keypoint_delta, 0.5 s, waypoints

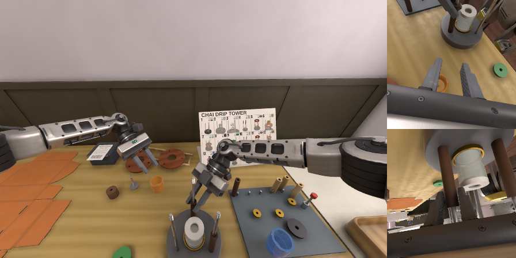R -1 428 216, -56 64 -52, 68 0 -74, 24. L -162 382 329, 61 64 -47, -61 1 -79, 33. Base. Camera 550, 0 54 84, 100 0 0

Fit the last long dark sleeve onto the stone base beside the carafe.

R507492506497501504503501497 L500500500
